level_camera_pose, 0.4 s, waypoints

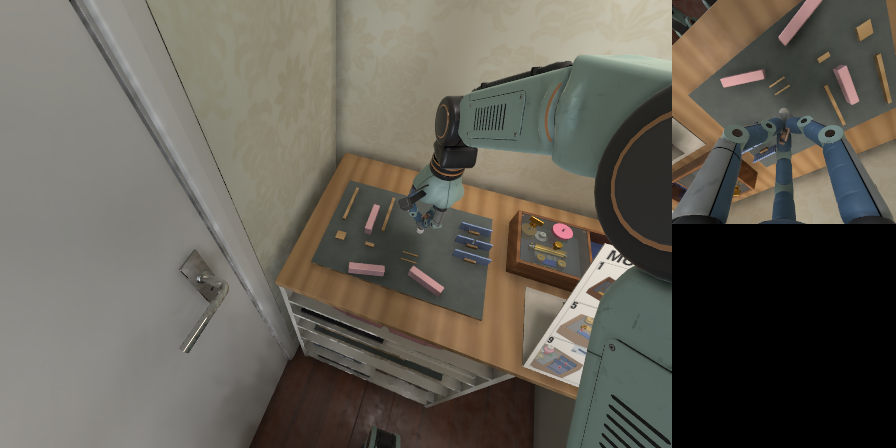R 195 542 397, -1 100 0, -11 0 99, 4, tips 0 -10 147, 9 6 147, -9 5 147. Base. Camera 699, 0 82 58, 100 0 0
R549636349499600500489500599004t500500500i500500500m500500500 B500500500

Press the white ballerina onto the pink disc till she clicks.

R585636352500600500509500600000t500509496i489493494m511494494
